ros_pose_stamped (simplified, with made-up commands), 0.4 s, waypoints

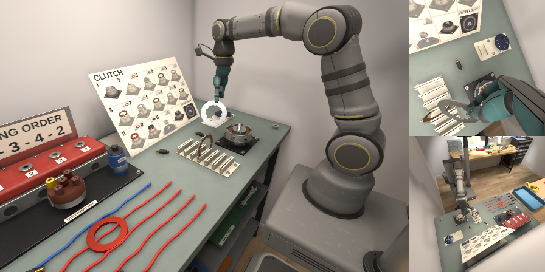R 469 -56 189, -25 61 -75, 19 -73 -66, 0, tips 13 34 105, 15 43 105, 5 38 53. Base. Camera 121 536 452, 48 -72 -51, -82 -57 3
pose: {position: {x: 0.4692, y: -0.0556, z: 0.1889}, orientation: {x: -0.925, y: -0.135, z: 0.086, w: 0.345}}
gripper: {position: 0.0000}
thumb: {thumb_x: 0.0129, thumb_y: 0.0338, thumb_z: 0.1045}
index: {index_x: 0.0148, index_y: 0.0434, index_z: 0.1054}
middle: {middle_x: 0.0051, middle_y: 0.0380, middle_z: 0.0530}
base: {forward: 0.0000, left: 0.0000, turn_left: 0.000}

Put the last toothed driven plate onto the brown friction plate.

pose: {position: {x: 0.4266, y: -0.1025, z: 0.1709}, orientation: {x: -0.874, y: 0.079, z: 0.009, w: 0.479}}
thumb: {thumb_x: 0.0152, thumb_y: 0.0430, thumb_z: 0.1014}
index: {index_x: 0.0158, index_y: 0.0340, index_z: 0.1019}
middle: {middle_x: 0.0051, middle_y: 0.0380, middle_z: 0.0529}
base: {forward: 0.0002, left: -0.0004, turn_left: 0.000}
